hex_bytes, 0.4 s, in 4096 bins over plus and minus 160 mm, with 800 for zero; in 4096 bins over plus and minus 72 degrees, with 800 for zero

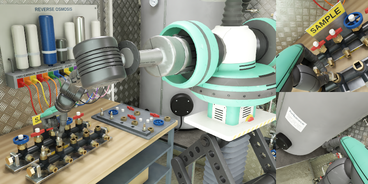R 448 111 1272, 0 100 -1, -13 1 99, 96, tips 15 -12 123, 21 106 124, 4 106 125, -13 107 122, -28 104 102. L -294 459 859, -3 100 -1, 83 2 -55, 0, tips 16 -38 124, 17 -56 126, 6 -45 63, -10 -43 56, -22 -42 51. Base. Camera 597, 0 32 95, 100 -1 0

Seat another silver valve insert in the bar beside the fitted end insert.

8008008008008008000008008008008008008008008008008008008008008008007F87FD8618247F17DCFFF800800800800800800800800800800800800800800800800800800
